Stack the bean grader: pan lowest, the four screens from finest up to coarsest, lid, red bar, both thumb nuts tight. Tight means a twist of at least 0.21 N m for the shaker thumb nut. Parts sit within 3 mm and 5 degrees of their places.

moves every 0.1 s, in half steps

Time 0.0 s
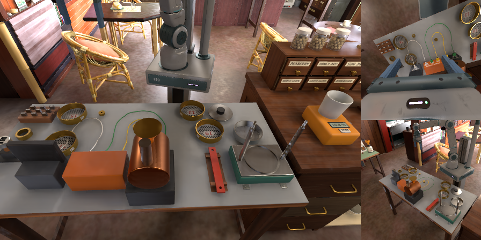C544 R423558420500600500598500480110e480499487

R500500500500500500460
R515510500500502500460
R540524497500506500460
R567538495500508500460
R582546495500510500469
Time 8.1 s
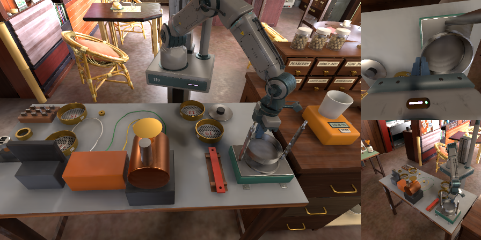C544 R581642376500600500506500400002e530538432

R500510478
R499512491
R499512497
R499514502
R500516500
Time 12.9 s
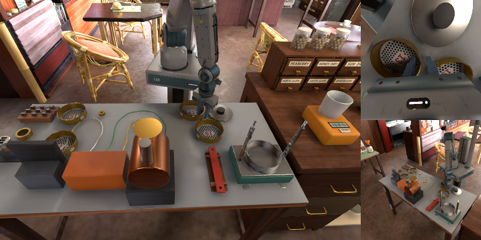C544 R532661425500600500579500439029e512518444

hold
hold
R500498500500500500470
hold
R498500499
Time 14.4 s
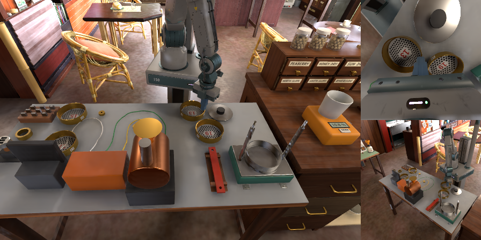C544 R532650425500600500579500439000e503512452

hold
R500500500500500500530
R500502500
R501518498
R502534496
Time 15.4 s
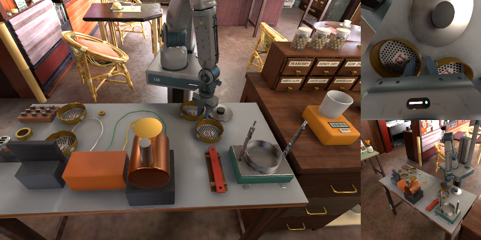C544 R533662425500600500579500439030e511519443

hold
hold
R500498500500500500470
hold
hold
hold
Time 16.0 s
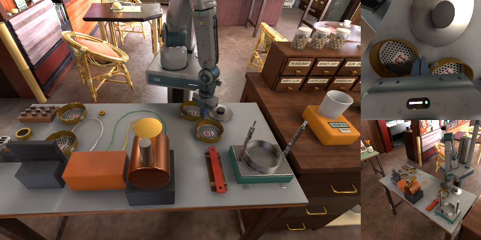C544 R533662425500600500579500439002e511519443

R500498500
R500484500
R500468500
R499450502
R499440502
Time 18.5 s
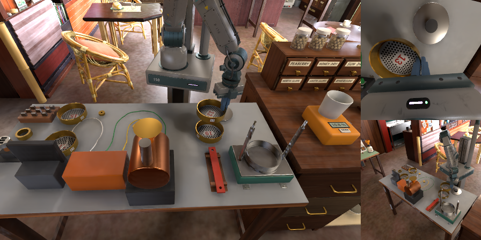C544 R553639413500600500594500534002e500517444

R528488485500462500500
R525488486499462502500e495516481
R526488485499462502500e495516481
R526488485500462500500
R526486485500462500500
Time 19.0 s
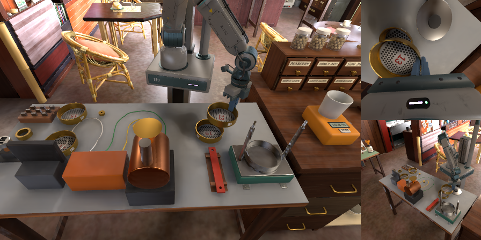C544 R561636409500600500576500565002e499521439

R525486486500462500500
R526486485500462500500
R526488485500462500500
R526490485500462500500
R527490487499460502500
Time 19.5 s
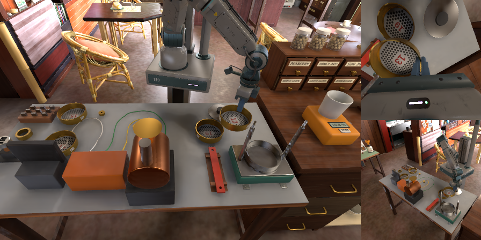C544 R568633405500600500547500588002e499525434

R529492488497460501500
R530494491498462499500
R529496492500462500500
R531498489500462500500e508528475
R530500480500464500500
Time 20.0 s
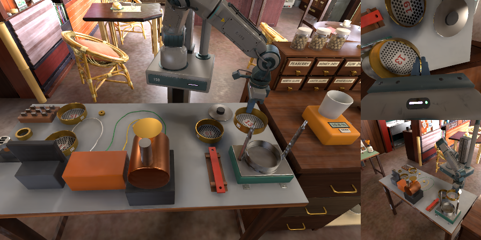C544 R576632402500600500512500599002e502531429

R526504452500468500500
R524508426498474499500
R517512405498486499500
R506510401
R503508413498500499500
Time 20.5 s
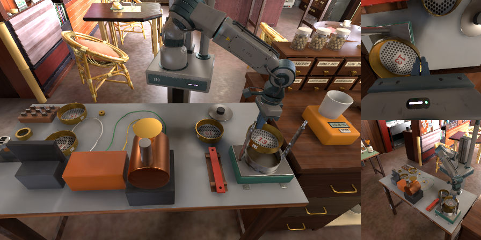C544 R581635380500600500496500600002e507544420

R502506432
R502502464
R500500489
hold
hold
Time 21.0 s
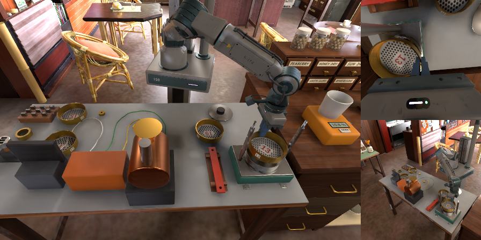C544 R581636374500600500496500600002e509549418

R498510499
R501520498e499518491
R501522498e500520489
R500518500e502510494
R499512502
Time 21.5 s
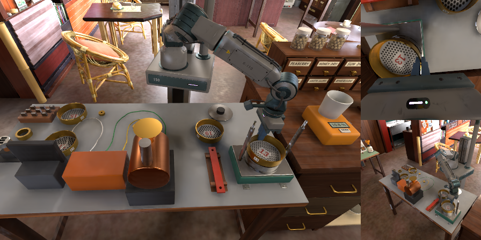C544 R581641374500600500497500600002e509553416

R500508500
hold
R500500500
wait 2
R498500499500498500518
hold
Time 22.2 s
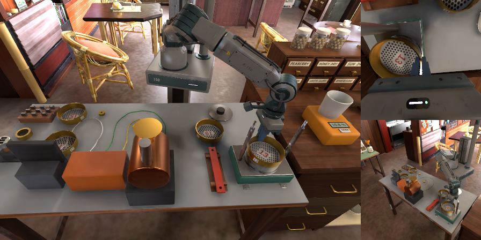C544 R581642373500600500496500600019e509553416

R500500500500500500500
hold
R499494502
R497468501
R495442502500500500510
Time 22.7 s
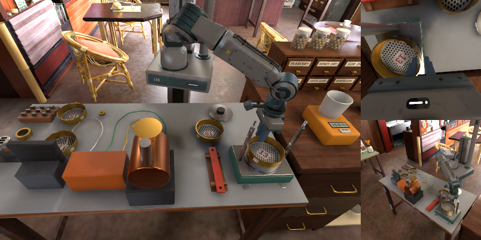C544 R581639373500600500496500600020e509552417

R473444517500504500500
R445464534500506500500
R421486545500508500500
R409502553500510500500e423448529
R404510556502512501500e422454533
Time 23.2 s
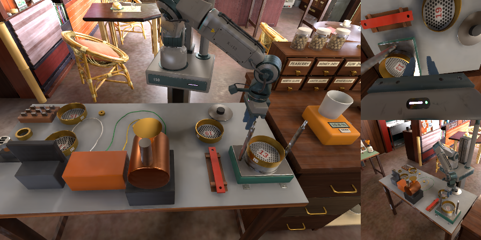C544 R565631383500600499502501600030e495538424

R403510551502512501500e428456538
R401510546502510501500e433458542
R398510543500510500500e434462544
R394510537500512500500
R394508532502512501500
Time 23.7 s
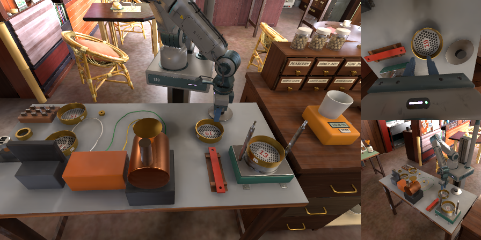C544 R538634395500600499513501599030e476526436

R395508528502510501500
R394510528502510501500
R393510530500510500500e443482550
R394508528500510500500
R394508528502512501500
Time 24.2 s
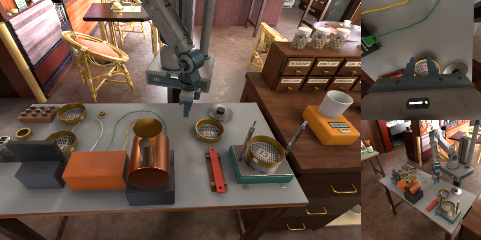C544 R509636402500600499522500597030e461520450

R395510528502512501500
R395510530500510500500
R393508530500510500500e454494555
R394508528500510500500e455498553
R394510528500510500500e460500551
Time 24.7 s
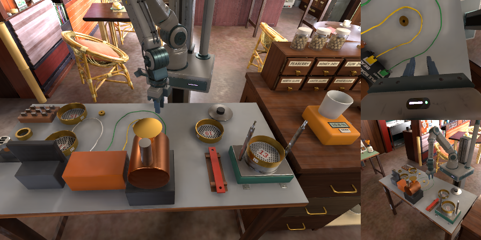C544 R480639410501600500532500595030e449518464

R395510528500512500500e462502549
R395508528502512501500e463506548
R394508528501510503500e463508548
R394508528499510502500
R395506530500512500500
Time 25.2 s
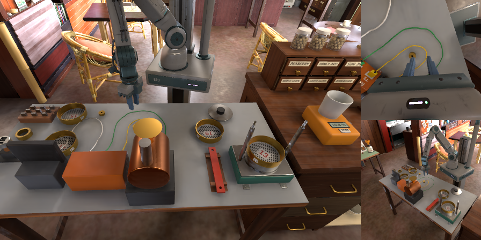C544 R451641417500600500542500591030e438519478

R394506528500512500500
R394504528500510500500
R394502528500510500500
R393500530499512502500e467520543
R394498528499512502500e466524540
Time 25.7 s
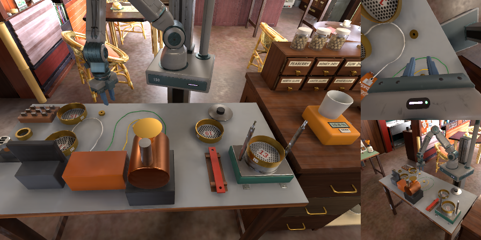C544 R421642425500600499551500586030e429524490

R395498528502510501500
R395502528502510501500
R399510525500510500500
R406520524499510502500
R430534519499508502500
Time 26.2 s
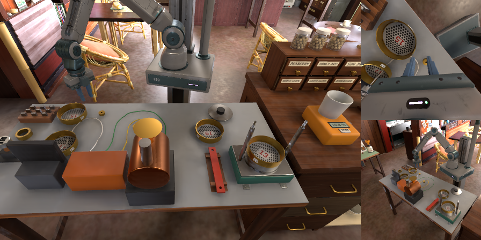C544 R393644432500600500559500581030e421532497

R459540511e471538503
R482528506
R495510502
hold
hold
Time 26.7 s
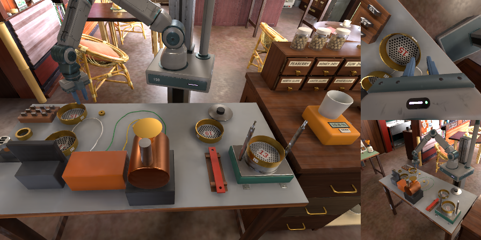C544 R388650434500600500561500580030e417537498

R495508502
R491518507
R491528505
R495532502
R497532501
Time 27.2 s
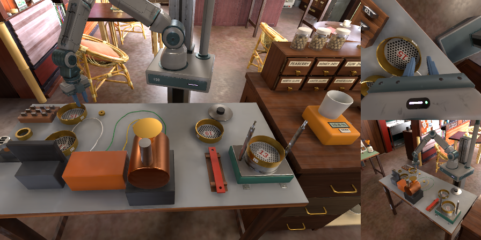C544 R386656435500600500561500580030e414541497

R500528500
R502524501
R500516500
R500508500
hold
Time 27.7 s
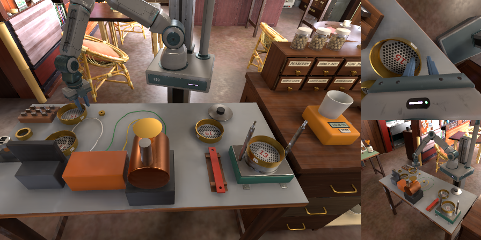C544 R386661435500600500561500580030e413543495

hold
R500500500500502500470
hold
hold
hold
R500496500
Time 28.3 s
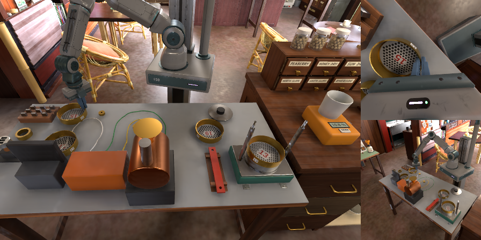C544 R386661435500600500561500579002e413543495

R500484500
R500468500
R500448500
R500438500
R502458501
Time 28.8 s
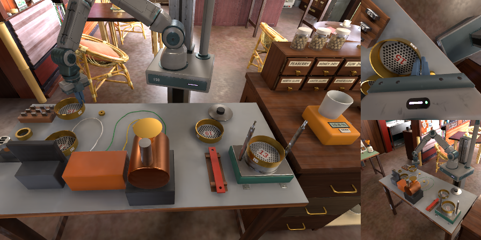C544 R386651435500600500561500579002e416538498

hold
hold
hold
R500498500
R510488497500498500500
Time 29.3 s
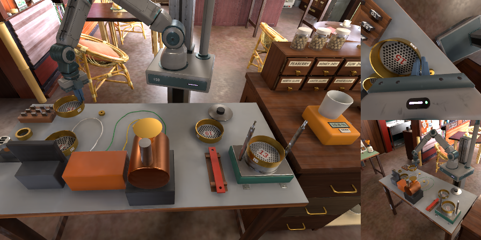C544 R386650435500600500561500579002e417537498

R531470493500496500500e517478507
R559462488499494502500e527464502
R585468483499492502500e535458493
R600480478500490500500
R604490478500488500500
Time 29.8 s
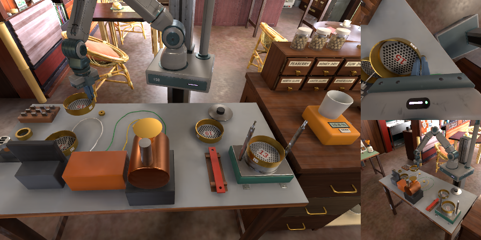C544 R404643431499600500556500583002e424528497

R606492479498488499500
R607490477498490499500
R605488476500490500500
R604488478500488500500e533478472
R603486480500488500500
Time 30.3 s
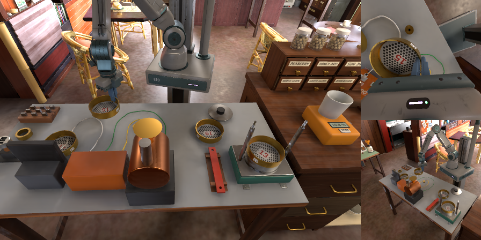C544 R433640425499600500547500588002e435519488

R605484481499490497500
R607484477498490499500
R604484478500488500500
R604482478500488500500
R604482478500490500500e533488466
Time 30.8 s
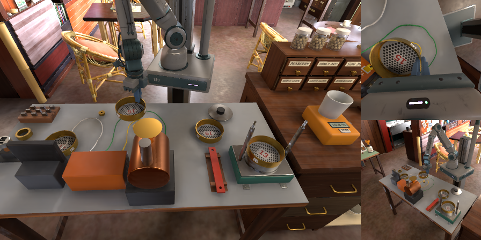C544 R461636420499600500537500593002e446514479

R604482478498490499500
R604482478498488499500
R604482478500488500500
R604482478500490500500
R604484478498490499500
